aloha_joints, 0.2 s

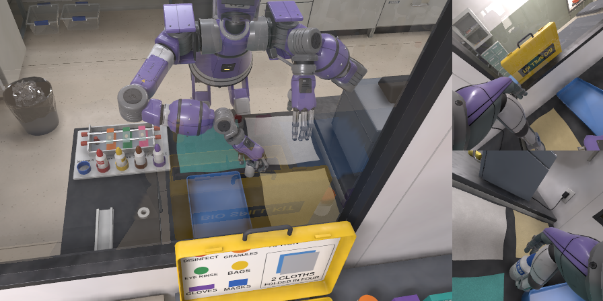R joints 111 37 -95 118 58 -49 29, 452 23 57, 1 2 -100, 50 87 3, 55, tips 15 12 125, 24 82 126, 6 82 125, -10 40 66. L joints 124 29 -50 100 63 -111 51, 549 95 366, 1 0 -100, -100 9 -1, 96, tips 15 12 123, 21 -106 124, 4 -106 125, -13 -107 122. Torso joints 339. Base. Camera 1295 -255 1169, -63 14 -76, 16 99 5
[2.170, 0.503, -0.867, 1.754, 1.096, -1.937, 0.885, 1.00, 0.015, 0.012, 0.123, 0.021, -0.106, 0.124, 0.004, -0.106, 0.125, -0.013, -0.107, 0.122, 1.938, 0.649, -1.661, 2.054, 1.020, -0.847, 0.512, 0.58, 0.015, 0.012, 0.125, 0.024, 0.082, 0.126, 0.006, 0.082, 0.125, -0.010, 0.040, 0.066, 0.339, 0.000, 0.000, 0.000]

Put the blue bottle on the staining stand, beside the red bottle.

[2.170, 0.503, -0.867, 1.754, 1.096, -1.937, 0.885, 1.00, 0.015, 0.012, 0.123, 0.021, -0.106, 0.124, 0.004, -0.106, 0.125, -0.013, -0.107, 0.122, 1.934, 0.649, -1.661, 2.052, 1.013, -0.844, 0.512, 0.58, 0.015, 0.011, 0.125, 0.023, 0.082, 0.126, 0.006, 0.082, 0.125, -0.010, 0.041, 0.066, 0.339, 0.000, 0.000, 0.000]
